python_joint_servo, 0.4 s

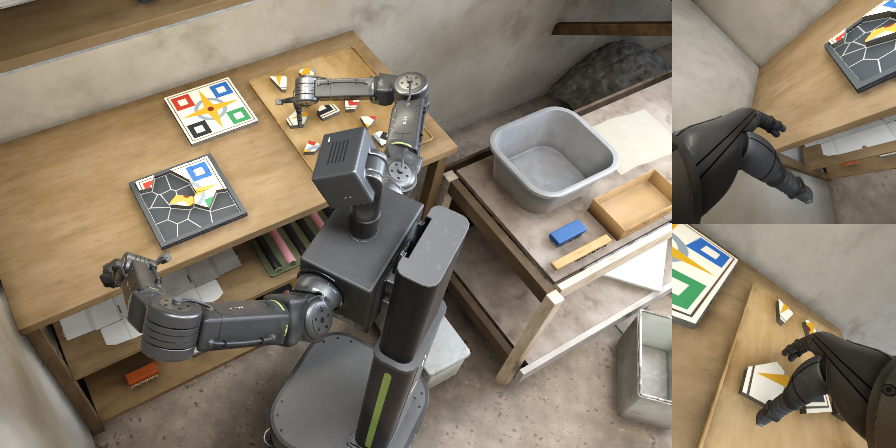R joints 104 78 -116 100 53 -72 87, 503 -503 44, 0 1 -100, 57 -82 -1, 78, tips 13 -6 105, 20 84 106, 6 85 105, -8 34 56, -18 33 50. L joints -33 134 16 116 78 -25 57, 519 269 110, 0 -1 -100, -98 18 0, 79, tips 13 7 104, 20 -85 106, 5 -85 105, -8 -34 55, -18 -33 50. Torso joints 636. Base. Camera -242 790 1492, 25 -54 -80, -87 -48 6
right.servo_j([1.811, 1.364, -2.020, 1.742, 0.924, -1.250, 1.520])
right.gripper.move(0.078)
right.move_thumb(0.013, -0.006, 0.105)
right.move_index(0.020, 0.084, 0.106)
right.move_middle(0.006, 0.085, 0.105)
right.move_ring(-0.008, 0.034, 0.056)
right.move_little(-0.018, 0.033, 0.050)
left.servo_j([-0.568, 2.336, 0.273, 2.033, 1.370, -0.443, 0.998])
left.gripper.move(0.079)
left.move_thumb(0.013, 0.007, 0.104)
left.move_index(0.020, -0.085, 0.106)
left.move_middle(0.005, -0.085, 0.105)
left.move_ring(-0.008, -0.034, 0.055)
left.move_little(-0.018, -0.033, 0.050)
torso.move(0.636)
base.move(0.000, 0.000, 0.000)

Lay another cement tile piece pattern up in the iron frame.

right.servo_j([1.766, 1.346, -2.034, 1.725, 0.890, -1.211, 1.559])
right.gripper.move(0.066)
right.move_thumb(0.013, 0.000, 0.105)
right.move_index(0.020, 0.077, 0.106)
right.move_middle(0.006, 0.076, 0.105)
right.move_ring(-0.008, 0.034, 0.055)
left.move_index(0.020, -0.084, 0.106)
left.move_ring(-0.008, -0.034, 0.056)
left.move_little(-0.018, -0.033, 0.049)
